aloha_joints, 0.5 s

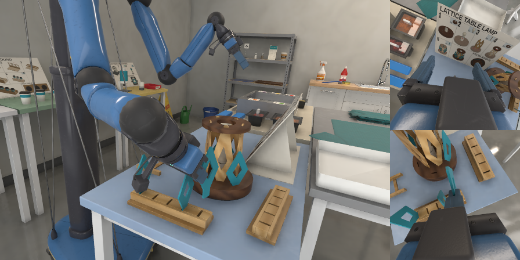R joints 44 21 74 44 -103 -96, 510 -414 142, 36 60 -71, 86 -50 1, 3. L joints -2 18 128 0 -105 0, 582 199 374, 65 -2 -76, -3 -100 0, 94. Torso joints 732. Camera 580 -894 409, -17 94 -31, 98 20 7
[-0.031, 0.312, 2.231, 0.001, -1.831, 0.002, 1.00, 0.760, 0.365, 1.295, 0.777, -1.794, -1.679, 0.03, 0.732]

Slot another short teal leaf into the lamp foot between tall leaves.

[-0.031, 0.312, 2.232, 0.001, -1.832, 0.002, 1.00, 0.582, -0.102, 1.958, 0.586, -1.332, -0.859, 0.00, 0.732]
